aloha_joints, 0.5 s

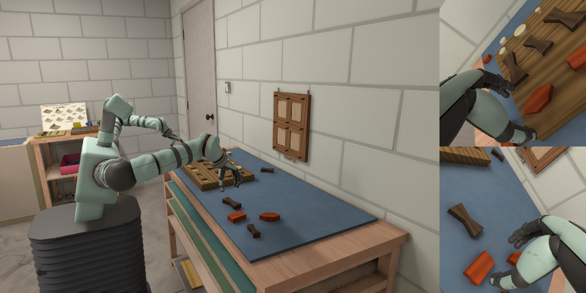R joints 114 116 -88 104 127 -71 17, 499 -457 148, 0 -4 -100, 97 26 -1, 50, tips 13 8 104, 17 70 106, 4 71 105. L joints 103 104 -81 124 96 -70 74, 517 331 85, 0 0 -100, -100 -4 0, 64, tips 13 -6 105, 19 -83 105, 3 -81 106. Torso joints 138. Base. Camera 90 -1327 568, 38 89 -27, 91 -40 -3
[1.802, 1.809, -1.421, 2.173, 1.669, -1.221, 1.287, 0.79, 0.013, -0.006, 0.105, 0.019, -0.083, 0.105, 0.003, -0.081, 0.106, 1.989, 2.022, -1.543, 1.818, 2.217, -1.246, 0.294, 0.63, 0.013, 0.008, 0.104, 0.017, 0.070, 0.106, 0.004, 0.071, 0.105, 0.138, 0.000, 0.000, 0.000]

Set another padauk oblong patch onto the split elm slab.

[1.688, 1.903, -1.456, 1.958, 1.879, -0.928, 0.575, 0.77, 0.013, -0.002, 0.104, 0.018, -0.077, 0.106, 0.003, -0.077, 0.105, 1.987, 2.023, -1.545, 1.819, 2.216, -1.243, 0.292, 0.62, 0.013, 0.008, 0.104, 0.018, 0.071, 0.106, 0.004, 0.071, 0.105, 0.139, 0.000, 0.000, 0.000]
